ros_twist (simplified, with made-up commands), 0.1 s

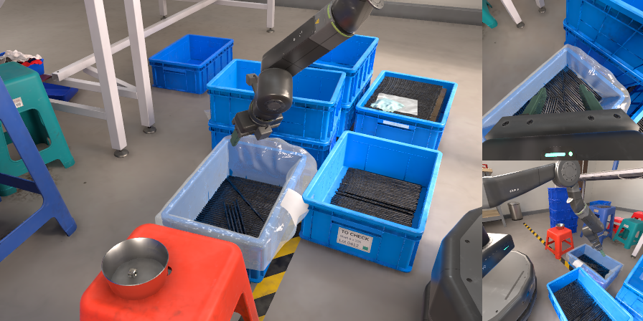R 722 352 243, 59 4 -81, 9 -100 2, 65. Camera -196 745 815, 78 -32 -54, -38 -92 0

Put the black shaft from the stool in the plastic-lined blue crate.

finished: true
